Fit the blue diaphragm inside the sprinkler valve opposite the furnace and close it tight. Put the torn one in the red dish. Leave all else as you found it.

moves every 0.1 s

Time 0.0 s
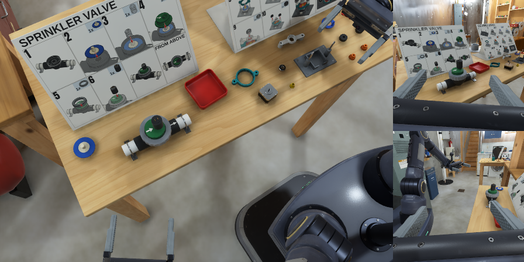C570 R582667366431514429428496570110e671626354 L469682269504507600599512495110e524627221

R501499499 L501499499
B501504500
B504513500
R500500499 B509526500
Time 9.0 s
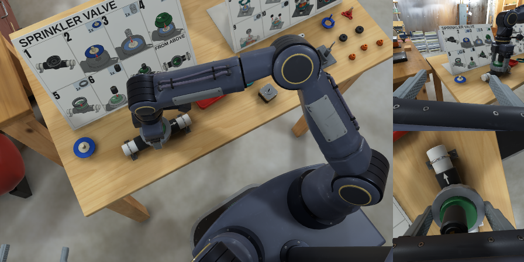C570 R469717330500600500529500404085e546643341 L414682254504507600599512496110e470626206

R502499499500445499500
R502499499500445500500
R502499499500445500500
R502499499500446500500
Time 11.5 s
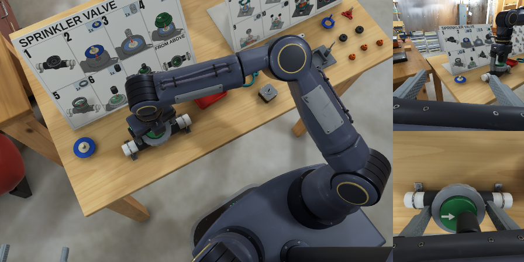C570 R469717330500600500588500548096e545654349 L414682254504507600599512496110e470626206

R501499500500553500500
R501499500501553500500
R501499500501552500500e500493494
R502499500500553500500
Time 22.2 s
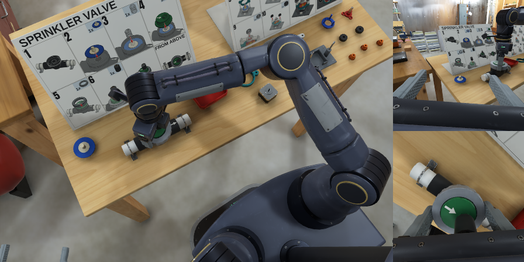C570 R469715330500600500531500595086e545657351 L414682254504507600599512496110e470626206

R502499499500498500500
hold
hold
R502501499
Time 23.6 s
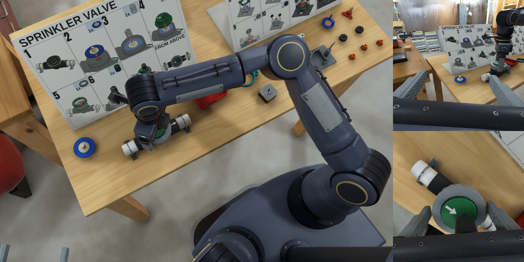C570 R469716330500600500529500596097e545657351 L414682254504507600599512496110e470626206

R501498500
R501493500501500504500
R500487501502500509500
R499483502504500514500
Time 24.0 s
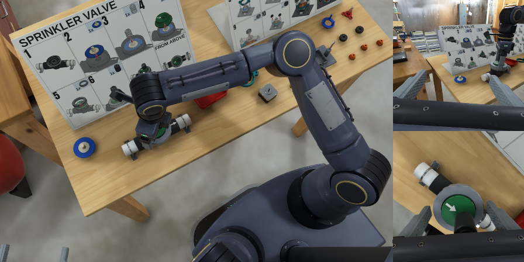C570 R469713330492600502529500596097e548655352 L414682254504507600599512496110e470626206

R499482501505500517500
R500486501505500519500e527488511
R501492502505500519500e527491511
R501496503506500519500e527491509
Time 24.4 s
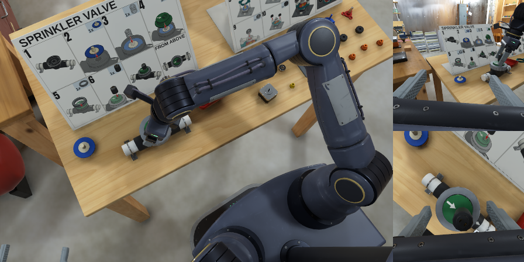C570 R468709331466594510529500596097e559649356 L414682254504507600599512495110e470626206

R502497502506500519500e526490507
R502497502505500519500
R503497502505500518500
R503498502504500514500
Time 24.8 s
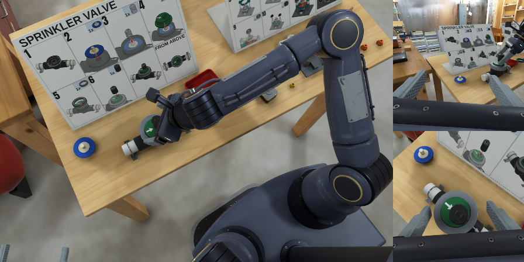C570 R469708332444581517529500596097e569645358 L414682254504507600599512495110e469626206

R502498500503500510500
R502498500501500506500
hold
hold
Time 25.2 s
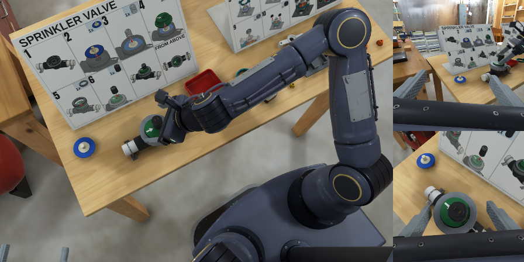C570 R469707332438576518529500596097e572644358 L414682254504507600599512496110e469626206

hold
R501499499501500500460 L501499500500500500460
R501499499501500500460 L501499500500500500460
R501499500500500500460 L502499499500500500460
L502499499
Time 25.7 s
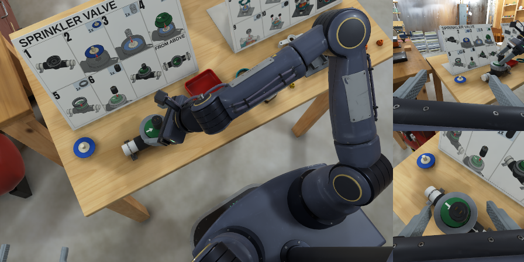C570 R469707332438576519529500596097e572644358 L413682254504507600599511496102e469626206

L502499500500500500460
R501499499500500500460 L501499500500500500460
R501500499500500500460 L501499500500500500469
R501500500500500500460
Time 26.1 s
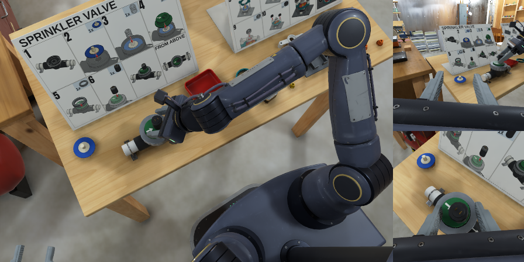C570 R469707332438576519529500596057e572644358 L413682254504507600599511496044e469626206

R502499500500500500460
R502499500500500500460
R501499500500500500460
R501499500500500500472
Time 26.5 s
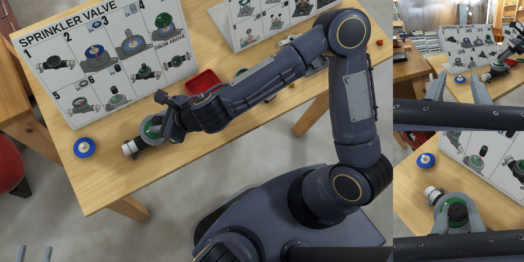C570 R469707332438577519529500596028e572644358 L413682254504507600599511496042e469626206

R501498500
R501490500
R501480500
R503473500
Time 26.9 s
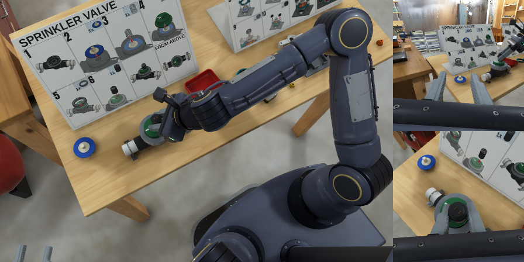C570 R469704332438577519529500596028e573643357 L413682254504507600599511496042e469626206

R506472502500501501500e511493497
R518477511500504501500e522492499
R530485520500506500500e533490500 L503499501
R540492528500508500500e542488498 L509500508497501501500
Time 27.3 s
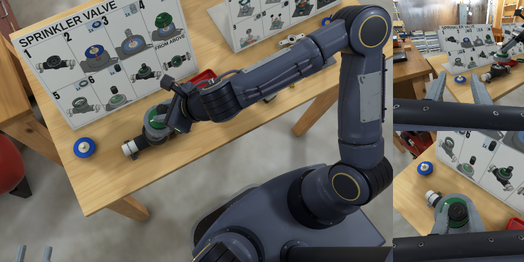C570 R475695336439576521533500594028e582639356 L414682254504507600599511495042e470626207

R543497530500509500500e545489496 L516502518494502501500
R545500531500509500500e546490493 L523504529491503501500
R544500530500509500500e545490490 L528506536488503501500
R545500531500509500500e545490486 L532507540486504501500
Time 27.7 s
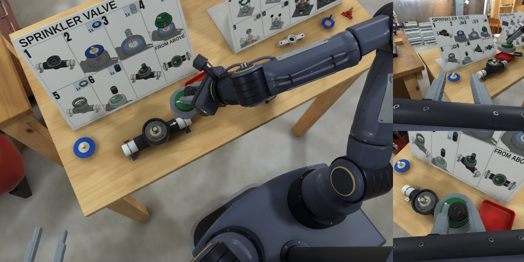C570 R493695349442576529545500589028e601634354 L422684265507519598599512491042e475620214

R545500531500509500500e544491482 L534507541486504501500
R544499530500509500500e542492479 L533507540487504501500
R545499530500509500500e540491475 L534507541486504501500
R545499530501509500500e537492473 L533507541486505501500
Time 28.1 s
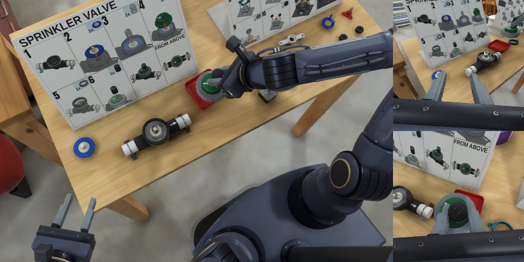C570 R511695361446576536556501583028e618631345 L435688282512537592598510483042e486613224

R545500530501509500500 L533507540486505501500
R544500530500510500500 L532507539486504501500
R544500530500510500500 L532506539486504501500
R545501530500509500500e527503480 L533506540486504501500
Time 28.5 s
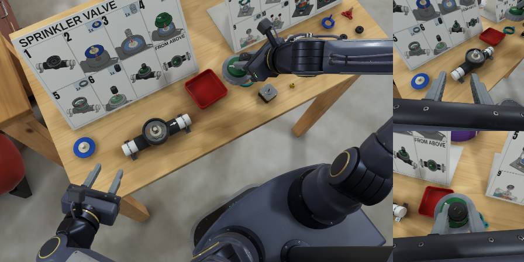C570 R529695374451576543567500575028e631628333 L448691299517555581596507474042e496610229

R543502528500508499500e526508487 L532506539487504501500e511498504
R539507526500508500500 L532507538487504501500
R535512524500508500500 L530510537487504501500
R527515517500506500500 L524511530489503501500
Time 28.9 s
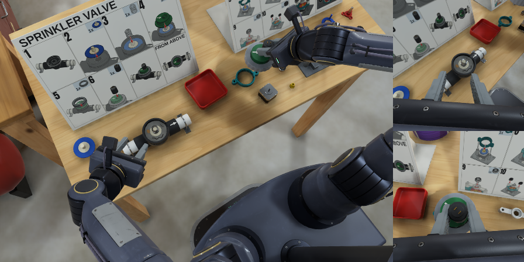C570 R546698385456576548574501567028e641632329 L462695316521570568595503467042e495611228

R518514511501504500500 L514511521493502501500e442521472
R513514508501503500500 L510512518495501501500
R513514508500503499500 L509514518496501500500
R514516509500503500500 L508516516496501500500
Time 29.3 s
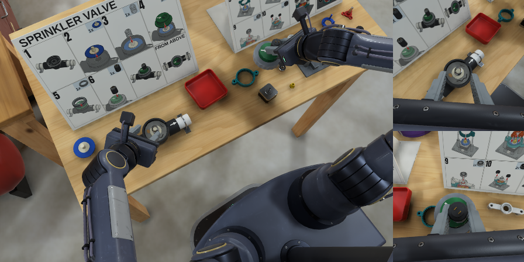C570 R552704390459576550578500563028e642633328 L467700324522576561594501465042e472620221

R512513507500502500500 L505513510497501500500
R507507502 L503507504
hold
hold
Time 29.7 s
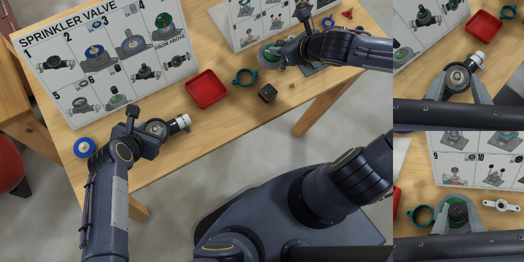C570 R556708392460576551579500562028e643634329 L469704327523578558593500464042e466622224

R500498499
hold
hold
L500499498
hold
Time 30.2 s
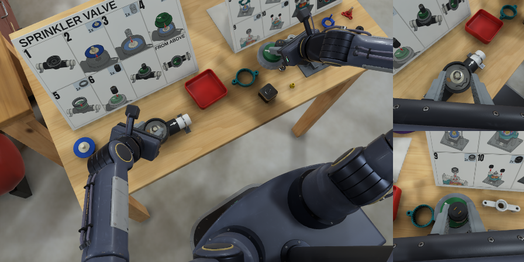C570 R555708392460576551579500562028e643634329 L468704327523578558593500464042e467622224

L501499498
hold
hold
L502505503
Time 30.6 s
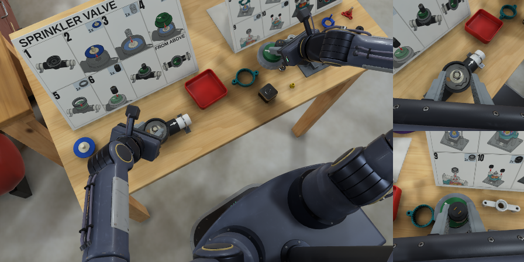C570 R555708392460576551579500562028e643634329 L469704327522578558593500464042e467622224

L503512507
L503517509499500501500
L503518508
L503516504
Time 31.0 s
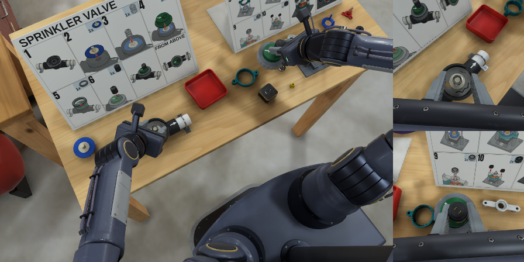C570 R555708392460576551579500562028e643634329 L470711331522579557593500464042e461625229

L501513501
R500499499 L500507499
hold
hold
hold
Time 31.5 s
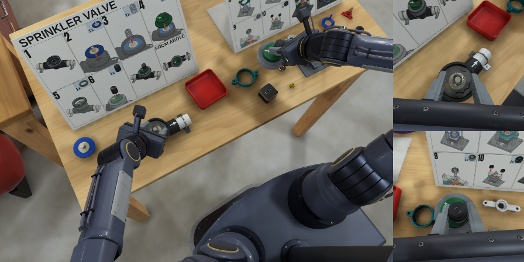C570 R555708392460576551579500562028e643634329 L470714331522579558593500464042e459626230

L501499500500500500460
L501499500500500500460
L500499499500500500460
hold
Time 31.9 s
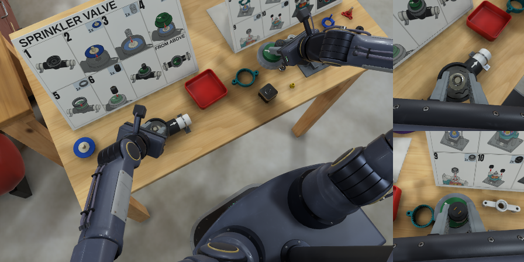C570 R555708392460576551579500562028e643634329 L470713331522579557593500464023e459626231

L500499499501500500469
hold
hold
hold
L500494499
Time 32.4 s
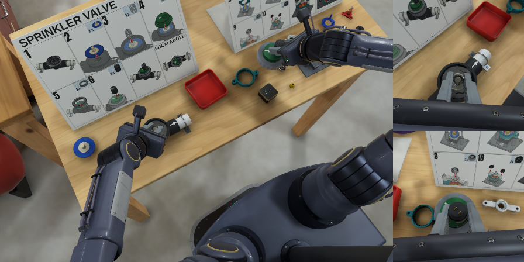C570 R555708392460576551579500562028e643634329 L470713331522578558593500464017e459626230

L500484499
L494478494500499500500
L484479484500497500500
L472487474500496500500e517493478
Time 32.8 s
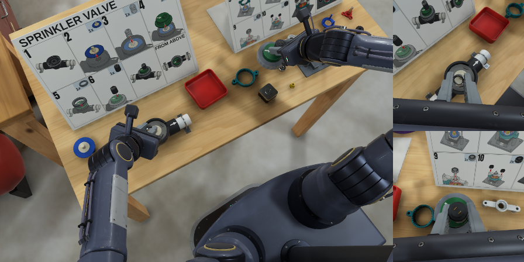C570 R555708392460576551579500562028e643634329 L466705327520578559594501467017e465623226

L465497467500494499500e515496479
L460503463500493499500e514496482
L459505461500494500500e514496486
L460508462500494500500e508499487
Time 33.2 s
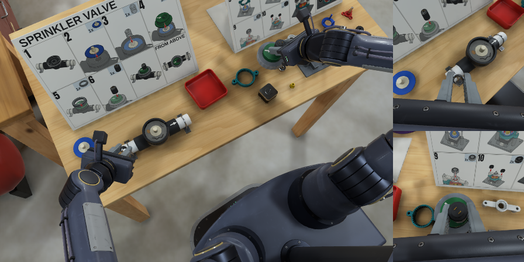C570 R555708392460576551579500562028e643633329 L449707312516578560597500475017e471621218

L464514466500494500500e498505488
L471522473500495500500e487512487
L482532483e477518489
L493535492e474520493
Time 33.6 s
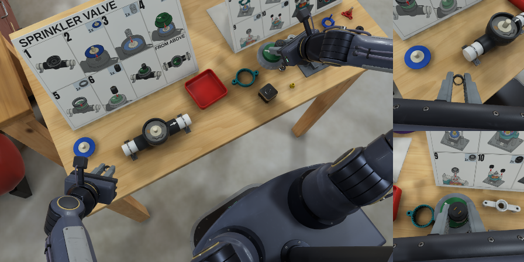C570 R555708392460576551579500562028e643634329 L439717303513578561598500480017e467626213

L499532497499499501500e477518497
L500525499e482514499
L501517499e488510500
L501509499e493505500
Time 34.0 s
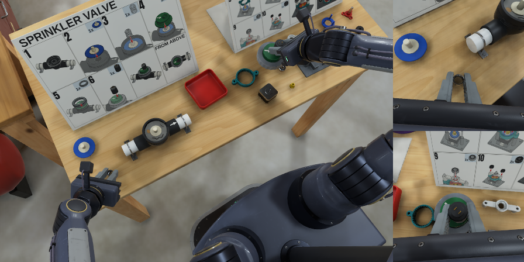C570 R555708392460576551579500562028e643634329 L439727303512579561598500481017e458632212

L501503499500500500500e498502500
Le499500501
hold
hold
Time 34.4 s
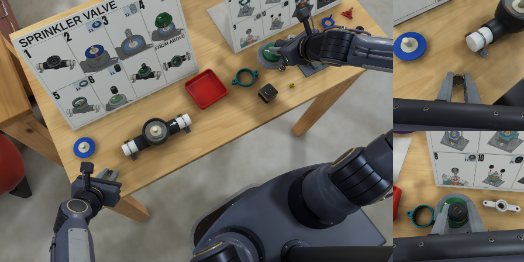C570 R555708392460576551579500562028e643633329 L439727303512579561598500481017e458632212

L501500499500500500517
hold
hold
hold
hold
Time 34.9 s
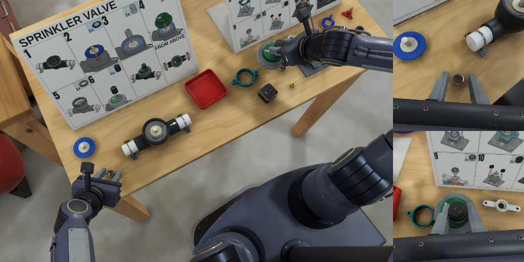C570 R555708392460576551579500562028e643633329 L439727303512579561598500481034e458632212

hold
L500497499
L500488499
L501475500
L505462504500501500500
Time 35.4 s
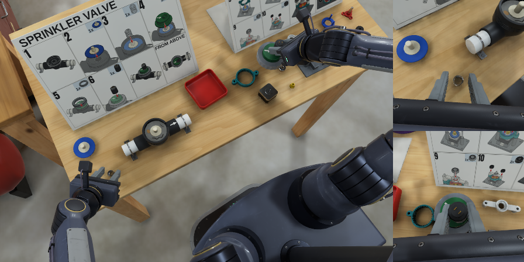C570 R555708392460576551579500562028e643633329 L439723303512579561598500481034e461629212

L512454509501502500500
L524462520501504500500
L535476530501506500500e510491512
L542487538501507499500e495500511
